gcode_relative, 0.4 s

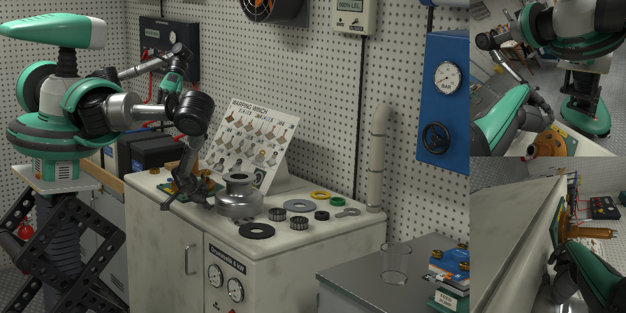R 421 -183 818, 70 -12 -70, 17 99 0, 10, tips 17 29 106, 17 65 108, 6 43 74, -10 40 66, -21 39 60. L 374 43 1107, -20 17 -97, 64 77 0, 0, tips 15 -40 124, 17 -52 126, 6 -44 69, -10 -41 61, -22 -40 55. Base. Camera -666 -1875 1595, 55 78 -29, 82 -58 0

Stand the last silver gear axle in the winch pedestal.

T1 G91 G1 X-0.2 Y-0.2 Z-8.4 A0.0 B0.0 C0.0 S10.5
